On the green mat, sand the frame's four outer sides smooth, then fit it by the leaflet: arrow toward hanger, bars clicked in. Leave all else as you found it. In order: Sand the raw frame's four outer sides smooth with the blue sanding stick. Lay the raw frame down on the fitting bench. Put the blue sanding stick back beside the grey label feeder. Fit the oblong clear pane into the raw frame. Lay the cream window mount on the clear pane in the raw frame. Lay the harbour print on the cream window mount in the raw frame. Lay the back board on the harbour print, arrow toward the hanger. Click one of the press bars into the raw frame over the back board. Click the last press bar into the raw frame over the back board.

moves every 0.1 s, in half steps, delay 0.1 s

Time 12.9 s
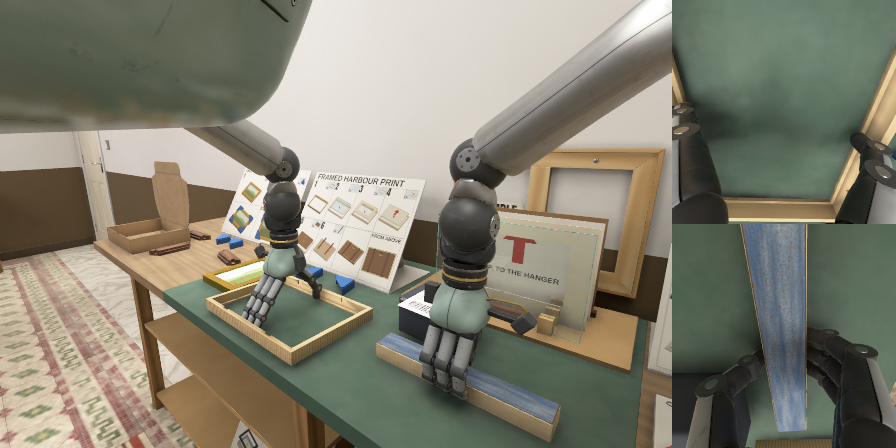C514 R549588361500600499432500427039t500473644i523529646m500529646r477529646e592467327 L475592420500600499569501572126t500583634i523402633m500402633r477402633e426474386

Lt500541460i500479476m500478474r500479475
Lt500541461i500478474r500477473
Lt500541461i500478473m500477473
Lt500541461i500477472m500477472r500477472
L499496498t500541460i500478472m500477471r500477471
L499482498t500541460i500479473m500478472r500478472
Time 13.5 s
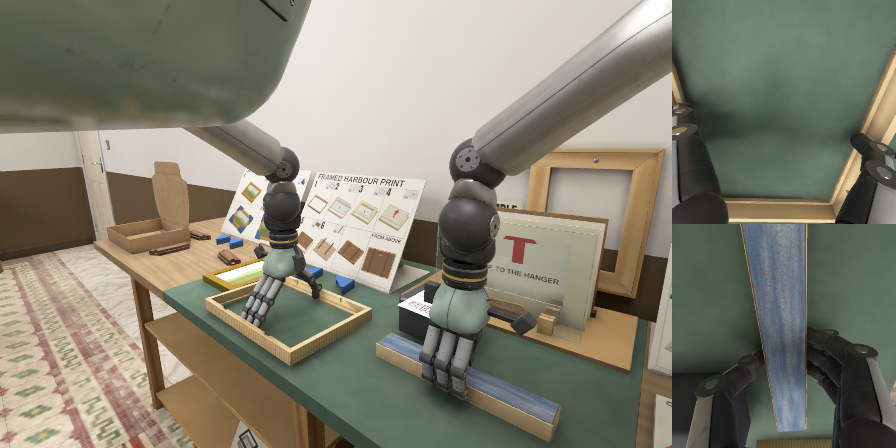C514 R549588361501600499432500427039t500473644i523529646m500529646r477529646e592467327 L475592420500600499569501572126t500583634i523402633m500402633r477402633e426474386

L501460496499504498500t500542460i500481475m500479473r500479473
L507436492496510484500t500542461i500482477m500480475r500480475
L515420486495518474500t500542461i500483478m500481476r500481476
L520416481496522463500t500542461i500485479m500482477r500482477
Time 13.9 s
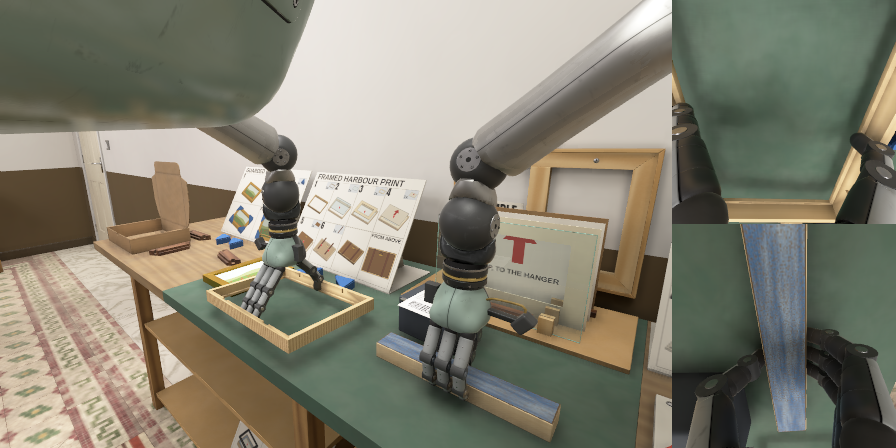C514 R549588361500600499432500427039t500473644i523529646m500529646r477529646e592467327 L477584419504600498572498570126t500583634i523402633m500402633r477402633e421469388

L526418476495526459500t500542460i500485479m500483477r500483477
L523432478495524461500t500542460i500485479m500485479r500484478
L522446481498520464500t500541460i500485479m500485479r500483477
L525448480501522461500t500541460i500486479m500485479r500483477
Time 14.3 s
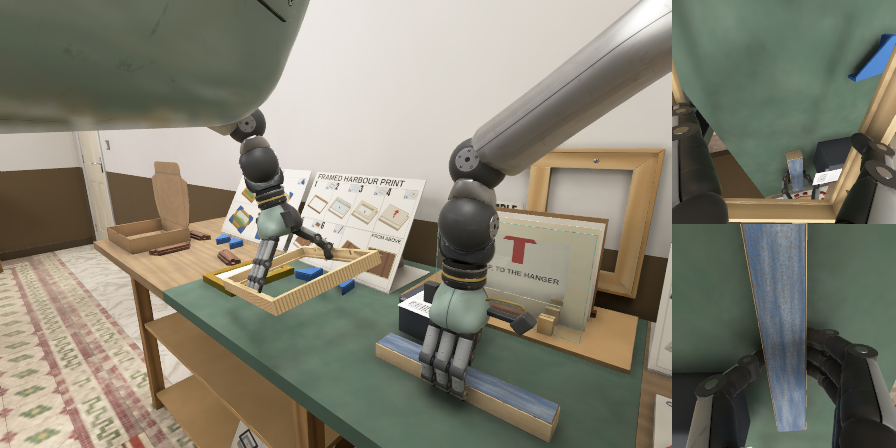C514 R548588361501600499432500427039t500473644i523529646m500529646r477529646e592467327 L482567415531595492580479556126t500583634i523402633m500402633r477402633e402461389

R498494499 L528444475503526453500t500541461i500486480m500485480r500483478e436500490
R498476499 L531446472506528445500t500541461i500486480m500485480r500483478e436516485
R498454499 L534450468509528442500t500541461i500486480m500485480r500483477
R496432499500504500500 L537460467512524439500t500541461i500486480m500486480r500483477
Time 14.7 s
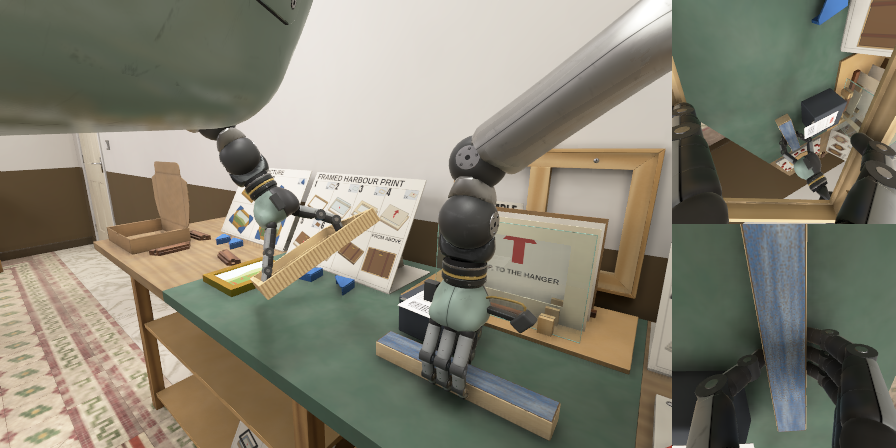C514 R548587361501600499432500427039t500473644i523529646m500529646r477529646e593466327 L490556410559580485577450540126t500584633i523402634m500402634r477402634e388462387

R492416500500512500500 L539472468514522437500t500541461i500486480m500486480r500483477
R484402504499526502500 L538490469516520438500t500541460i500486480m500486480r500483477
R477396508499538502500e504450499 L540502470519516437500t500541460i500486480m500486480r500483477
R472392511498546501500e499446504 L539522468519512437500t500541460i500486480m500486480r500483477
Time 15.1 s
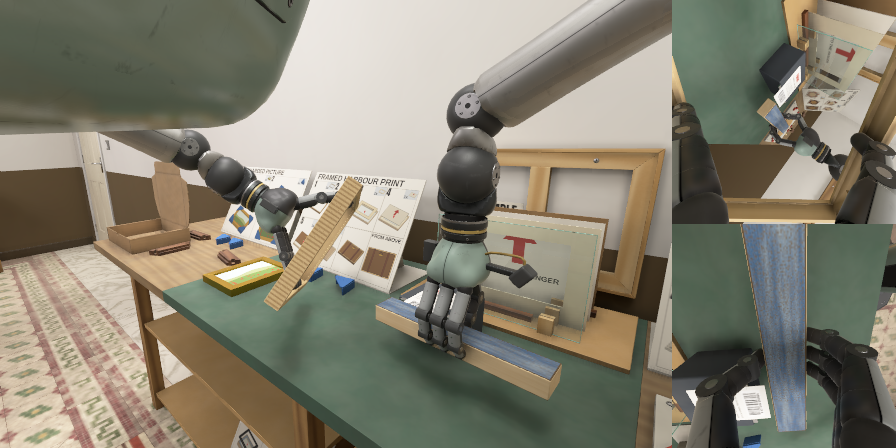C514 R547569362500600500425500434039t500473644i523529646m500529646r477529646e596458324 L499549403585548479552417520126t500584633i523402634m500402634r477402634e379474382

R468392511497550503500e497450503 L538538469520508439500t500541461i500486480m500486480r500483477
R468392511497554503500e495452503 L531550472517504449500t500541461i500486480m500486480r500483477
R468390511499554502500e485436508 L526550476513502462500t500541461i500486480m500486480r500483477
R464392510499554502500e478420510 L513542485508500479500t500541461i500486480m500486480r500483477
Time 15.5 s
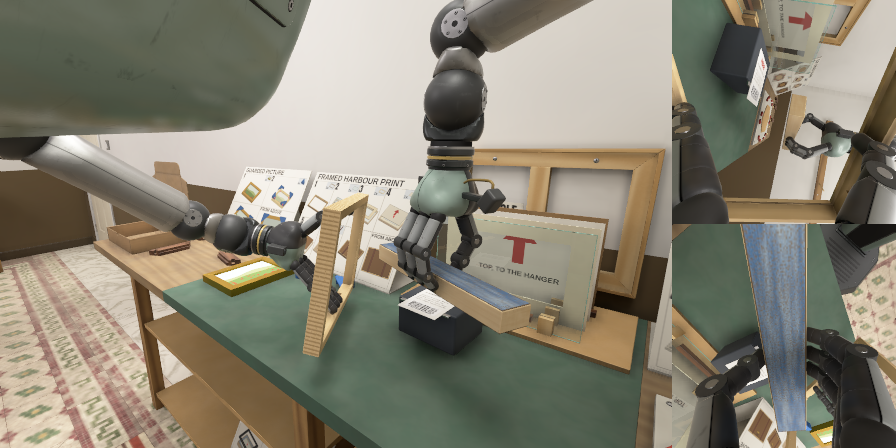C514 R540546365498600500406498467039t500473644i523529646m500529646r477529646e596446324 L507556397597510476511401503126t500584633i523403634m500403634r477403634e387497375

R457392512499554504500e470412510 L505532491502498492500t500541461i500486480m500486480r500483477
R437400517498550506500e463430518 L499516498t500541461i500486480m500486480r500483477
R419412520498542508500e458452529 Lt500541461i500486480m500486480r500483477
R401432525499532510500e448468543 Lt500541461i500486480m500486480r500483477
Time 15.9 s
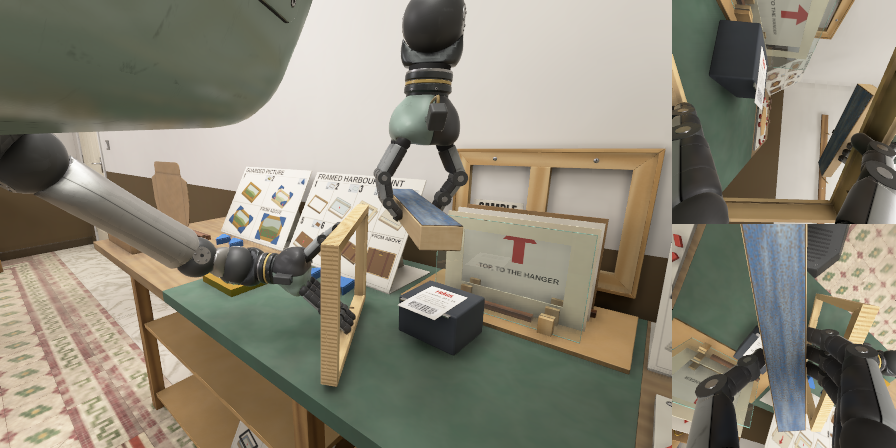C514 R530523368495600501400495506039t500473644i523529646m500529646r477529646e590429326 L509563395597502477502400500126t500584633i523403634m500403634r477403634e393506370

R390454528501520511500e441482553 L499498498500500500500t500541461i500486480m500486480r500483477
R384474526501510511500e437494559 Lt500541461i500486480m500486480r500483477
R382486526503504511500e433500558 Lt500541461i500486480m500486480r500483477
R393492523503500511500e440506549 L501498498t500541461i500486480m500486480r500483477
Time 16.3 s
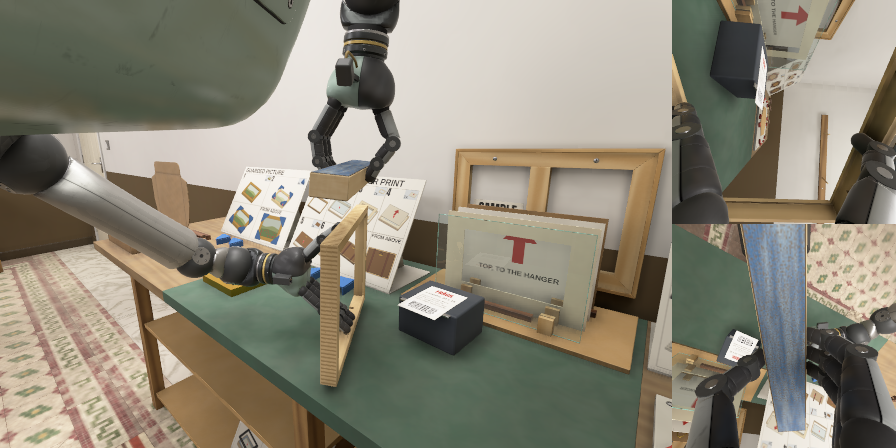C514 R507512374488599503404488523039t500473644i523529646m500529646r477529646e578424336 L509563395597502477502400500126t500584633i523403634m500403634r477403634e393506370

R411494518504500509500e449508539 Lt500541461i500486480m500486480r500483477
R438496513502500507500e463506527 Lt500541461i500486480m500486480r500483477
R460496507502500507500e477504516 Lt500541461i500486480m500486480r500483477
R481496501 Lt500541461i500486480m500486480r500483477
